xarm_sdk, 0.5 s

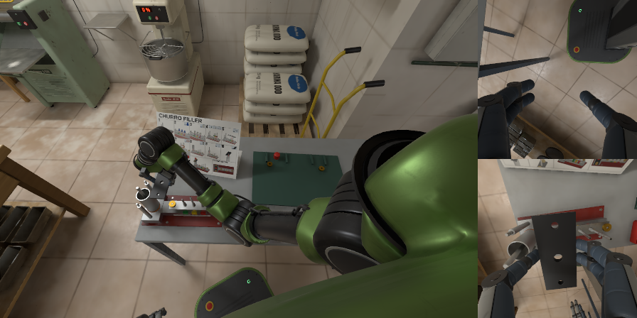R 560 51 1074, -2 -5 -100, -52 -85 5, 50, tips 0 -33 145, 12 34 147, -12 34 146. L 139 217 892, 27 -2 -96, -96 7 -27, 70, tips 0 44 145, 12 -43 147, -12 -43 147. Base. Head -28 54. Camera 96 -33 1731, 51 -27 -81, -47 -88 0
right.set_servo_cartesian([560.3, 51.1, 1073.7, 177.0, -0.4, -31.6])
right.set_gripper_position(337)
right.move_thumb(0.0, -33.2, 144.7)
right.move_index(11.5, 33.9, 146.7)
right.move_middle(-11.5, 33.9, 146.4)
left.set_servo_cartesian([138.9, 217.1, 892.0, -164.2, 0.0, -94.4])
left.set_gripper_position(470)
left.move_thumb(0.0, 43.9, 145.3)
left.move_index(11.5, -42.9, 146.5)
left.move_middle(-11.5, -42.9, 146.5)
base.move(0.0, 0.0, 0.0)
head.move(-27.9, 54.4)

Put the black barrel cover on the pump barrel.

right.set_servo_cartesian([560.1, 82.5, 1074.4, 177.2, -0.3, -29.4])
right.set_gripper_position(239)
right.move_thumb(0.0, -11.3, 138.7)
right.move_index(11.5, 15.6, 142.6)
right.move_middle(-11.5, 15.7, 142.3)
left.set_servo_cartesian([138.8, 217.0, 892.1, -164.2, 0.0, -94.4])
left.set_gripper_position(474)
left.move_thumb(0.0, 43.7, 145.3)
left.move_index(11.5, -43.3, 146.5)
left.move_middle(-11.5, -43.3, 146.5)
